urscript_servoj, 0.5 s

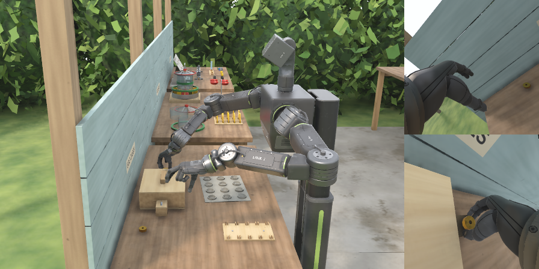R joints 73 39 -100 94 37 -80 109, 563 -214 65, 0 0 -100, 76 -65 0, 30, tips 10 17 104, 19 59 104, 5 60 106, -8 36 47, -18 35 43. L joints 125 104 -130 129 40 -36 48, 477 384 263, 45 -4 -89, -89 2 -45, 70, tips 13 1 106, 20 -80 106, 5 -83 106, -8 -34 54, -18 -33 50. Torso joints 785. Base. Camera 437 1704 882, -3 -95 -32, -100 3 0
servoj([1.2719, 0.6768, -1.7404, 1.6366, 0.6538, -1.4016, 1.9009]) # right
rq_move(160) # right
set_thumb([0.010, 0.017, 0.104]) # right
set_index([0.019, 0.059, 0.104]) # right
set_middle([0.005, 0.060, 0.106]) # right
set_ring([-0.008, 0.036, 0.047]) # right
set_little([-0.018, 0.035, 0.043]) # right
servoj([2.1844, 1.8154, -2.2728, 2.2474, 0.6907, -0.6226, 0.8391]) # left
rq_move(33) # left
set_thumb([0.013, 0.001, 0.106]) # left
set_index([0.020, -0.080, 0.106]) # left
set_middle([0.005, -0.083, 0.106]) # left
set_ring([-0.008, -0.034, 0.054]) # left
set_little([-0.018, -0.033, 0.050]) # left
set_torso([0.785])
set_base([0.000, 0.000, 0.0000])

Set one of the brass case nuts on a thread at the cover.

servoj([1.2763, 0.6808, -1.7404, 1.6448, 0.6566, -1.4056, 1.9015]) # right
rq_move(161) # right
set_index([0.019, 0.058, 0.105]) # right
set_middle([0.005, 0.061, 0.106]) # right
servoj([1.7627, 1.1897, -2.1833, 1.9107, 0.4936, -0.6855, 1.4711]) # left
rq_move(63) # left
set_thumb([0.013, -0.002, 0.105]) # left
set_index([0.020, -0.075, 0.106]) # left
set_middle([0.005, -0.075, 0.106]) # left
set_ring([-0.008, -0.034, 0.056]) # left
set_torso([0.783])
set_base([0.000, 0.000, 0.0001])
